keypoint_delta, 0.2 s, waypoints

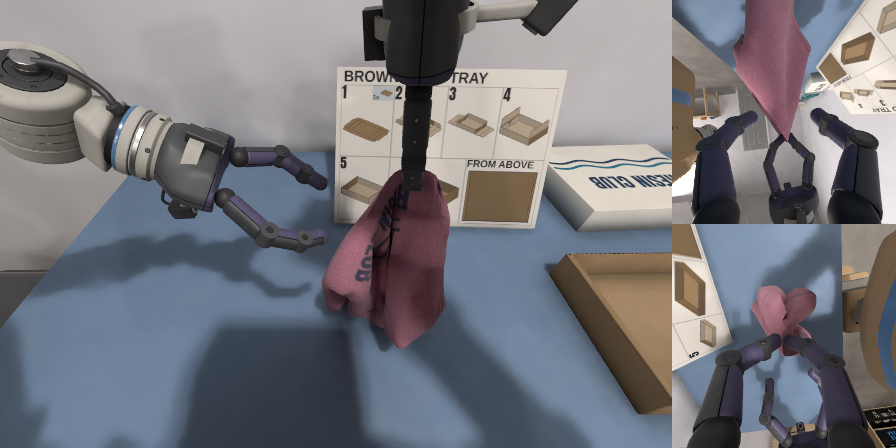R 74 165 232, 12 99 -3, -23 0 -97, 0, tips 0 -10 144, 0 7 144. L -23 210 236, 87 48 5, -1 -8 100, 62, tips 0 40 146, 0 -39 146. Base. Head 0 45. Camera 1244, 0 71 70, 100 0 0

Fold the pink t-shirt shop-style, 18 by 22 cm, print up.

R502500501500500494499500504t500527483i500462472 L495501500499497509501504501t500501500i500499500 B500500500
